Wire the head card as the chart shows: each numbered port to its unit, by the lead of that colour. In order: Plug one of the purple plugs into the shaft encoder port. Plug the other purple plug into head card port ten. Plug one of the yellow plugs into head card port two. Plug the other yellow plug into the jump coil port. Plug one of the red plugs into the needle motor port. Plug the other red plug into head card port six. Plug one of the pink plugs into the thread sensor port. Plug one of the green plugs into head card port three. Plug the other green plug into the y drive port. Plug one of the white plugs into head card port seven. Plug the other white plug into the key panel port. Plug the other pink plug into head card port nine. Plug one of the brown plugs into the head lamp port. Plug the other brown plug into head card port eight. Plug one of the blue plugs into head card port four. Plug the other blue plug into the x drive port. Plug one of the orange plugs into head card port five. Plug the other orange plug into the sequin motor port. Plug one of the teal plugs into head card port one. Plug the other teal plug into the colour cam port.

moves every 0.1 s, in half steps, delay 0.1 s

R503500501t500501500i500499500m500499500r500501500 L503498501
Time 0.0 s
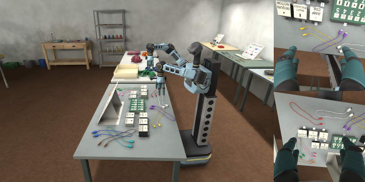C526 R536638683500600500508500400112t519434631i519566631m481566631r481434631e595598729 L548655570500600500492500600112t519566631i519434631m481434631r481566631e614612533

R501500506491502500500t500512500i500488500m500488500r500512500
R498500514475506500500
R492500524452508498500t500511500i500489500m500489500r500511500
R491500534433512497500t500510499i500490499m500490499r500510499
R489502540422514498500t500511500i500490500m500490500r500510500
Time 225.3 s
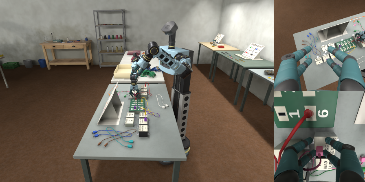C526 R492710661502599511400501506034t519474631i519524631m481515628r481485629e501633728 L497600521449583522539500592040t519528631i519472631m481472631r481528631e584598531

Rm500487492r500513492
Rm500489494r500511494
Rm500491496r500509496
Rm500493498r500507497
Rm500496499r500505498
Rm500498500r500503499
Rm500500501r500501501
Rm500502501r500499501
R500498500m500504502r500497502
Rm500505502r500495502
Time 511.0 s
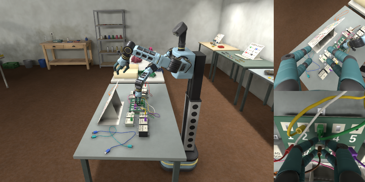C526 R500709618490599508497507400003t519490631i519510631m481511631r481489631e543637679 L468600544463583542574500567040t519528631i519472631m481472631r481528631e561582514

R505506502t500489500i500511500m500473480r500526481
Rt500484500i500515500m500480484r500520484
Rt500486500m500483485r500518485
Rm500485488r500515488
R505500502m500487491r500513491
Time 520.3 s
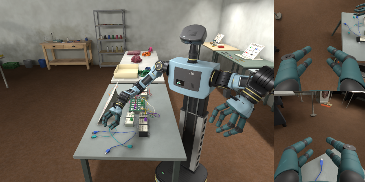C526 R450663467452551429415494553034t519475631i519525631m481525631r481475631e503651575 L574600372444583498497500600040t519528631i519472631m481472631r481528631e657582423

hold
R492494511494506501500
hold
hold
R501498502500500500500
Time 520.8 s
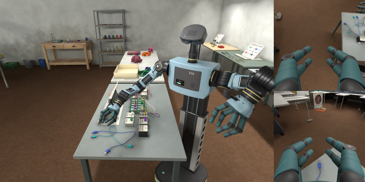C526 R446661471446545429420500560034t519475631i519525631m481525631r481475631e504650580 L574600372444583498497500600040t519528631i519472631m481472631r481528631e657582423

hold
R501508502
R503528501
R503554501
R504580503
R502598504
R502608504e527524491
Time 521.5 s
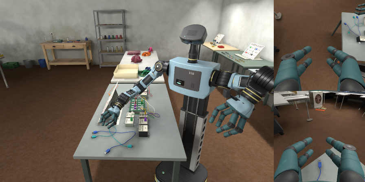C526 R446668470446546429420500560034t519475631i519525631m481525631r481475631e506652579 L574600372444583498497500600040t519528631i519472631m481472631r481528631e657582423

R502612504
R502612504
R502612504
R504610503
R502602504
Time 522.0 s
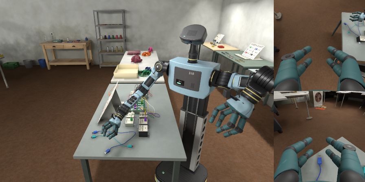C526 R446691470446545429420500560034t519475631i519525631m481525631r481475631e512657577 L574600372444583498497500600040t519528631i519472631m481472631r481528631e657582423

R502586504
R502562504
hold
hold
hold
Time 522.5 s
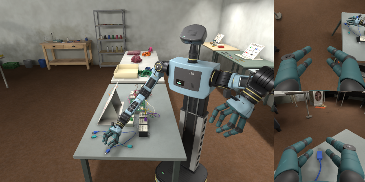C526 R446707471446545429420500560034t519475631i519525631m481525631r481475631e516661571 L574600372444583498497500600040t519528631i519472631m481472631r481528631e657582423

hold
R501528502t500502500i500498500m500498500r500502500
R501554502500498500500t500501500i500499500m500499500r500501500
R501566502
R501554502
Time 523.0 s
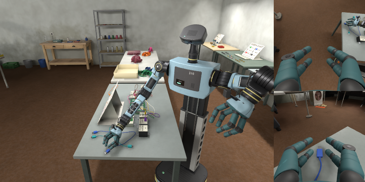C526 R446713471447545429420500560032t519476631i519524631m481524631r481476631e517661570 L574600372444583498497500600040t519528631i519472631m481472631r481528631e657582423

R500536504
R502522504
hold
R501504502
hold
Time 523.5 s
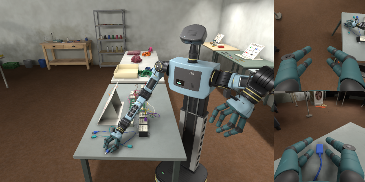C526 R446719471447545428420500559032t519476631i519524631m481524631r481476631e517661566 L574600372444583498497500600040t519528631i519472631m481472631r481528631e657582423

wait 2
Rt500506500i500494500m500495500r500505500
hold
Rt500506500
Rt500506500i500494500m500494500r500505500
Rt500506500i500494500m500494500r500505500
